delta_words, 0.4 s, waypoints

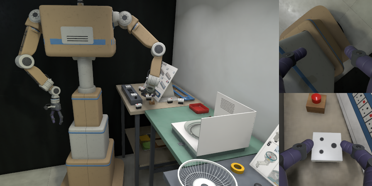R 79 558 1501, -4 65 76, 100 0 5, 38, tips 0 -25 145, 0 29 146. L -600 697 1299, 2 98 -17, -85 11 52, 58, tips 0 38 146, 0 -37 147. Base. Camera 1454, 0 34 94, 100 -1 0

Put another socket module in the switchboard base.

R left 7 up 45 away 2 ccw 2 close 15t500537481i500446467 L right 0 tipaway 0 open 1t500501500i500499500
